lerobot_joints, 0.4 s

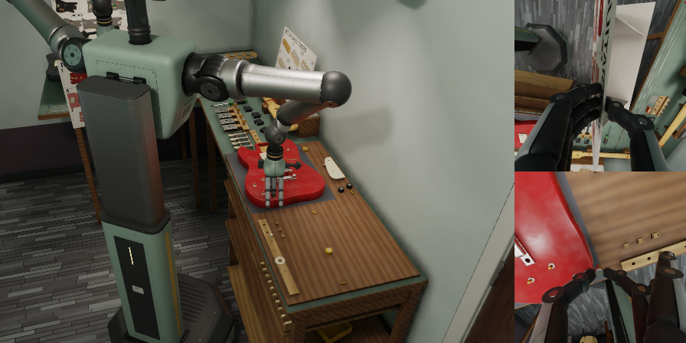R joints 20 99 -70 140 -51 -28 -78, 175 -397 109, -7 -2 -100, -93 -36 7, 9, tips 0 -15 145, 23 89 140, 0 11 146, -23 85 143. L joints 157 62 -147 118 -84 21 -3, 434 413 401, 5 5 -100, 72 69 8, 0, tips 0 9 144, 23 -6 146, 0 -6 146, -23 -6 146. Torso joints 871. Base. Camera -1059 -747 1122, 77 26 -59, 33 -94 2
{"right_j1.pos": 19.9, "right_j2.pos": 98.9, "right_j3.pos": -69.8, "right_j4.pos": 139.7, "right_j5.pos": -51.2, "right_j6.pos": -27.6, "right_j7.pos": -77.8, "right_grip.pos": 7, "right_thumb_x.pos": 0.0, "right_thumb_y.pos": -15.3, "right_thumb_z.pos": 144.6, "right_index_x.pos": 23.0, "right_index_y.pos": 89.1, "right_index_z.pos": 140.0, "right_middle_x.pos": 0.0, "right_middle_y.pos": 11.4, "right_middle_z.pos": 146.3, "right_ring_x.pos": -23.0, "right_ring_y.pos": 85.0, "right_ring_z.pos": 142.5, "left_j1.pos": 157.1, "left_j2.pos": 62.5, "left_j3.pos": -146.7, "left_j4.pos": 118.2, "left_j5.pos": -83.7, "left_j6.pos": 21.3, "left_j7.pos": -2.9, "left_grip.pos": 0, "left_thumb_x.pos": 0.0, "left_thumb_y.pos": 9.1, "left_thumb_z.pos": 143.8, "left_index_x.pos": 23.0, "left_index_y.pos": -6.0, "left_index_z.pos": 145.7, "left_middle_x.pos": 0.0, "left_middle_y.pos": -6.0, "left_middle_z.pos": 145.6, "left_ring_x.pos": -23.0, "left_ring_y.pos": -6.0, "left_ring_z.pos": 145.6, "t1.pos": 870.7, "forward.pos": 0.0, "left.pos": 0.0, "turn_left.pos": 0.0}

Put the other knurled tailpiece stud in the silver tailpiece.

{"right_j1.pos": 32.6, "right_j2.pos": 77.7, "right_j3.pos": -61.0, "right_j4.pos": 130.7, "right_j5.pos": -79.7, "right_j6.pos": -25.1, "right_j7.pos": -75.1, "right_grip.pos": 0, "right_thumb_x.pos": 0.0, "right_thumb_y.pos": -2.0, "right_thumb_z.pos": 139.5, "right_index_x.pos": 23.0, "right_index_y.pos": 89.1, "right_index_z.pos": 139.0, "right_middle_x.pos": 0.0, "right_middle_y.pos": -7.9, "right_middle_z.pos": 137.4, "right_ring_x.pos": -23.0, "right_ring_y.pos": 88.5, "right_ring_z.pos": 139.8, "left_j1.pos": 157.4, "left_j2.pos": 62.6, "left_j3.pos": -146.7, "left_j4.pos": 118.4, "left_j5.pos": -83.9, "left_j6.pos": 21.2, "left_j7.pos": -2.8, "left_grip.pos": 0, "left_thumb_x.pos": 0.0, "left_thumb_y.pos": -12.7, "left_thumb_z.pos": 130.9, "left_index_x.pos": 23.0, "left_index_y.pos": 8.5, "left_index_z.pos": 138.2, "left_middle_x.pos": 0.0, "left_middle_y.pos": 8.9, "left_middle_z.pos": 137.7, "left_ring_x.pos": -23.0, "left_ring_y.pos": 8.1, "left_ring_z.pos": 138.5, "t1.pos": 870.6, "forward.pos": -0.1, "left.pos": 0.0, "turn_left.pos": 0.0}
